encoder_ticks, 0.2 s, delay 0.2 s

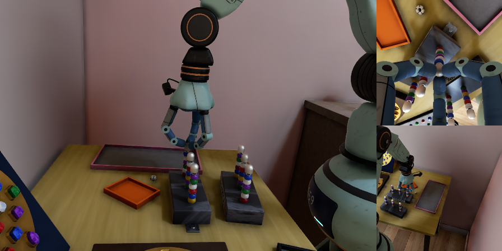R joints -3 15 124 -1 33 166, 377 23 925, 1 0 -100, -95 -30 -1, 9, tips 0 -13 133, 11 6 133, -10 6 133. Torso joints 271. Base. Camera 344 601 1150, 6 -95 -29, -99 -9 9
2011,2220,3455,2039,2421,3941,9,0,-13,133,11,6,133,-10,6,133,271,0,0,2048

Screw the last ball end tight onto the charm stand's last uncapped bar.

2011,2220,3455,2039,2422,3941,17,0,-17,133,14,8,133,-14,8,133,271,0,0,2048
